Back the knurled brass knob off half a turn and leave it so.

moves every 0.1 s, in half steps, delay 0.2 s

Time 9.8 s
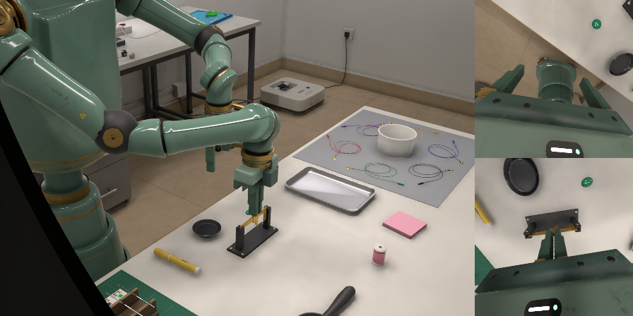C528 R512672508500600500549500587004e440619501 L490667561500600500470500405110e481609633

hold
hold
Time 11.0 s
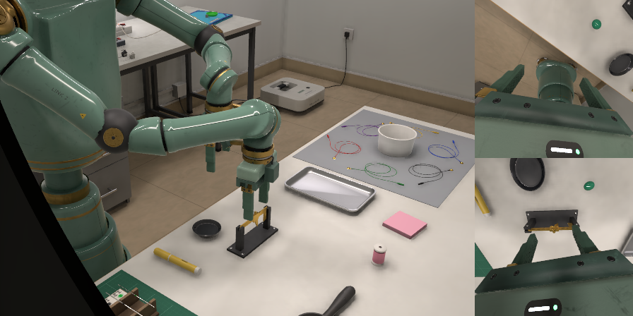C528 R512669508500600500545500589083e440618500 L490667561499600500470500405110e481609633

R500420500
R500430500
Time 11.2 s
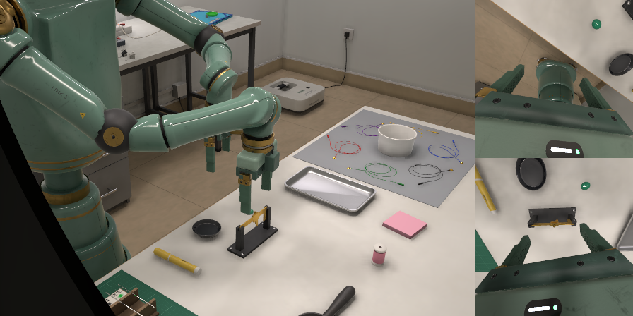C528 R512659508501600500545500589110e442616497 L490667561499600500470500405110e481609633

R498446500
R498464500
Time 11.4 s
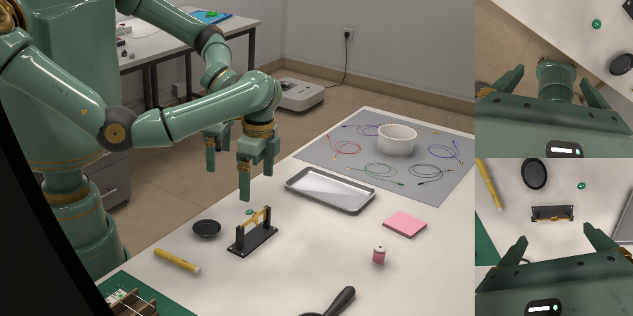C528 R512651508501600500545500589110e444613494 L490667561499600500470500405110e481609633

R498480500
hold
